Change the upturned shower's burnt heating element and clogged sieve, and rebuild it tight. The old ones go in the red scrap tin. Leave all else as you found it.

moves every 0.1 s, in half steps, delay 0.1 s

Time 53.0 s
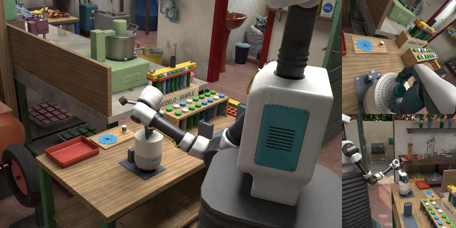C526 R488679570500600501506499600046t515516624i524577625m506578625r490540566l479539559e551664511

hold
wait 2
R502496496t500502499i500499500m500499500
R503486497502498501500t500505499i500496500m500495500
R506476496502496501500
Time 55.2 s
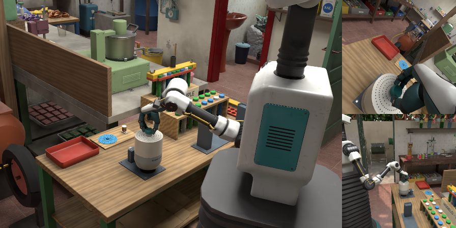C526 R489676570499600501411498545023t516527624i524566625m506564625r490540561l479540555e583657538

R501496498498396499500t501520494l500500498
R501496498497398501500r500501497l500501498
R501496498497400501500
R501498498498396499500
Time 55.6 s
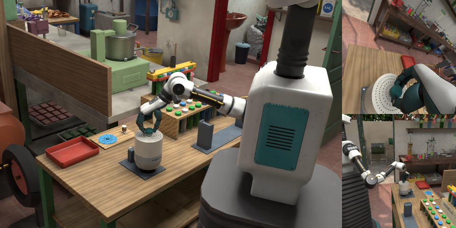C526 R489676570499600500405499468023t515527624i523566625m506565625r491541558l479540552e584642555

R501496498500398500500t501516495i499491497m500491496l500501499
R500496496500426500500t500506499i500497499m500496499l500500499
R502496496500462500500t500499500i500501500m500501500l500500501
R503496497500490500500t500498500i500503500m500503500r500500501l500499501
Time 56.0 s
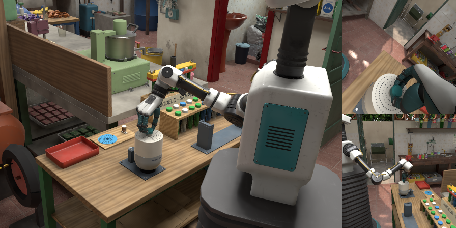C526 R488676570499600499436498424024t515526624i523566625m506564625r491541557l478541551e571642554

R502498494500502500500t500496500i500505500m500505500
R507498468t500493500i500508500m500510500r500499503l500500502
R510498444501502498500t500495500i500505500m500509500r500498503l500500503
R502496468m500505500r500499505l500499503
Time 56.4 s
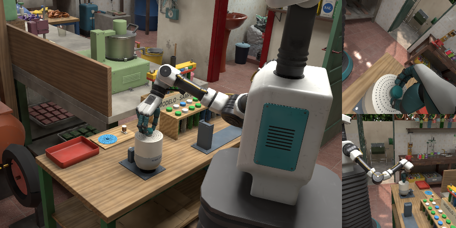C526 R489676567499600499438498421039t515519624i524573625m506573625r491540559l478540553e572644553

R482496516m501500500l500500502
R459496535m500499500l500500502
R444498520m500499500r500500502
R446496484t496504500r499501503l501499503
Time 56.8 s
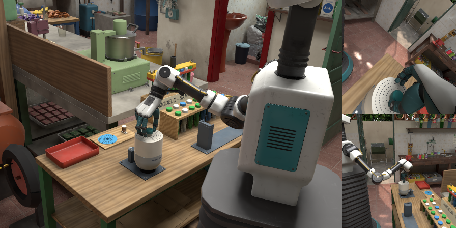C526 R487676567500600499438499422043t518516625i524574625m507575625r491540563l478540556e567644552

R461496453502500501500t496507500l501499503
R497496440t499509499
R530496448t503509499
R556496480t505505500
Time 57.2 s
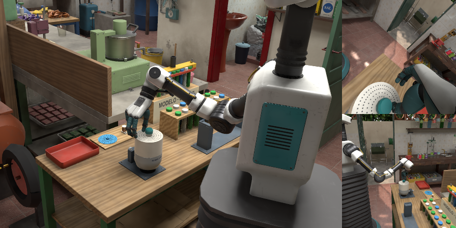C526 R479676562499600499438499421041t510519624i524574625m506575625r490540566l479539559e559647546

R559498514
R536498543t503498501
R503500555t501494501
R468500545t497490501
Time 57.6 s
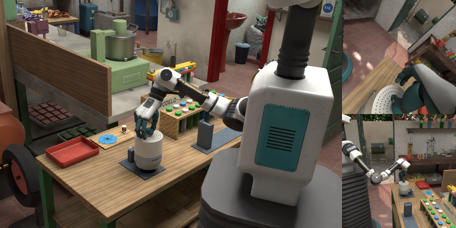C526 R489675563499600499438499421031t520529623i524574625m506575625r490540566l479539560e570644552

R446498521t493490501
R442496483t490496500
R459496453t491503499
R496496442t495507499
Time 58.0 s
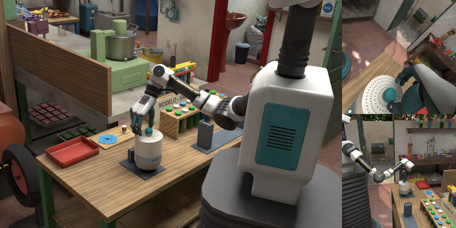C526 R482676568500600499438499422048t516511625i524574625m506575625r490540566l479539560e560645549

R530496448t500509500
R554496479t505508500
R561498510t509503501
R539500542t509496501
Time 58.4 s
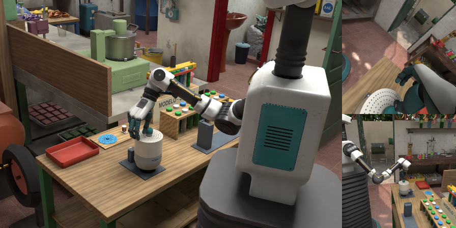C526 R483675559499600500439499421034t507526623i524574625m506575625r490540566l479539560e566648548

R509502558t506491502
R471502549t501487502
R446502525t495487502
R442500484t491493501
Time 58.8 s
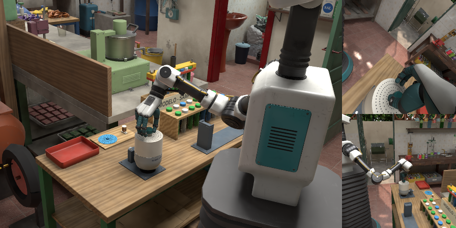C526 R488675567500600499438499422038t524521624i524574625m506575625r490540566l479539560e567644552

R456496454t490502500
R494496441t493507499
R529496445t499510499
R556496475t505510500
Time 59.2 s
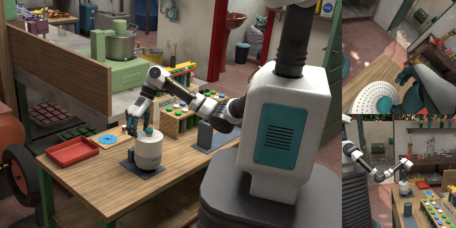C526 R479676562499600500438499421046t505513624i524574625m506575625r490540566l479539560e562648547

R563498509t511505501
R545500547t511496502
R520502567t507491502
R499502556t501488502
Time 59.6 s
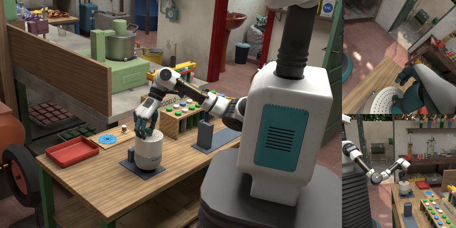C526 R488675562499600500439499421030t517530623i524574625m506575625r490540566l479539560e571645551

R493500527t497490501
Rt497496500
Rt497500500
hold
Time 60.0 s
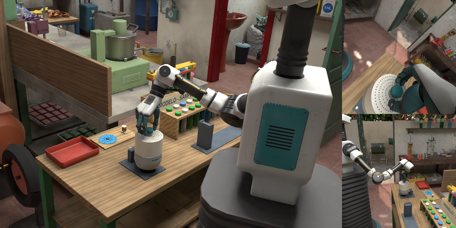C526 R488676570499600499438499421042t518517625i524574625m506575625r490540566l479539560e569643553

Rt498502500
hold
R504498502
R504498500
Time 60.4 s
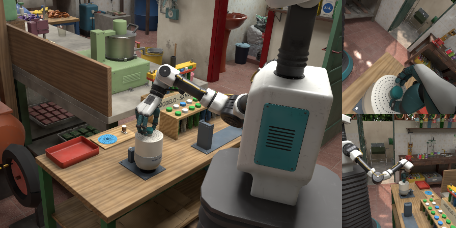C526 R488676569499600499438499421040t515519625i524574625m506575625r490540566l479539560e569643553

hold
R502496496
hold
hold
R503496499500540500500
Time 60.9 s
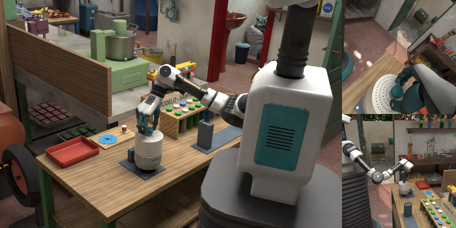C526 R489676569499600499438499421040t515519625i524574625m506575625r490540566l479539560e570643553

R502494501500582500500
R504492500499604502500
R503492497499604502500
R502494494501602503500
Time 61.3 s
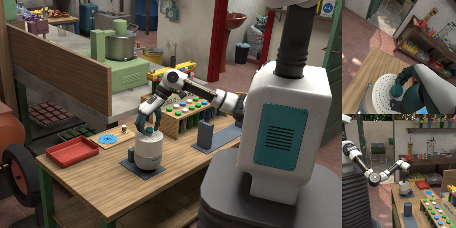C526 R489675570500600499411499454040t515519625i524574625m506575625r490540566l479539560e583641555

R498496495502604501500
R496498494502608501500
R497498497500610500500
R499498497500610500500
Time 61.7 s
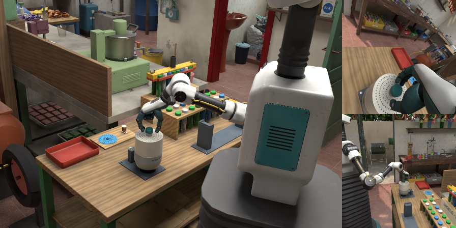C526 R489675570499600500402498521040t515519625i524574625m506575625r490540566l479539560e588650547

R498498499501612498500
R499500497501614498500
R500498496501616498500
R500498496502620496500
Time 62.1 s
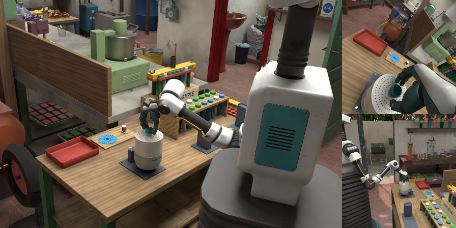C526 R489675570498600501443498582040t515519625i523574625m506575625r490540566l479539560e570665523

R498498495502602496500t500506500i500496500m500495500
R498498495502558496500
Rt500505500i500496500m500495500
R503498497499498497500t500505500i500496500m500495500
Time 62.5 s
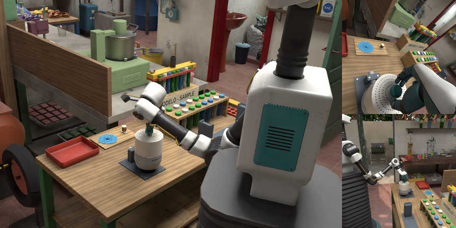C526 R489675570499600502503498600032t515524625i523571625m506571625r490540566l479539560e552664511

R503496497500494500500t500500499i500496500m500495500
R501496498500494500500i500496500m500495500
R501496498500476500500t500504499i500499500m500499499
R501496498500436500500t500512498i500498499m500497498r500500498l500500499
